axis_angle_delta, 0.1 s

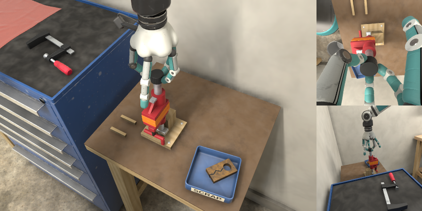R 645 -12 1043, 0 0 -100, 75 -66 0, 25, tips 0 -20 146, 90 -29 145, 13 16 146, -12 17 146, -91 -29 144. Base. Camera 338 -395 1504, 40 51 -76, 74 -67 -5

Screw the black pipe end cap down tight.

position: -0.1 -0.1 0.1; rotation: 0.00 0.00 -1.00 26.0; gripper: 1.1; thumb: 0.0 2.7 -1.8; index: -0.2 0.0 0.1; middle: -1.7 -2.0 -1.6; ring: 1.4 -2.1 -1.6; little: 0.0 0.0 0.0
base: 0.0 0.0 0.0
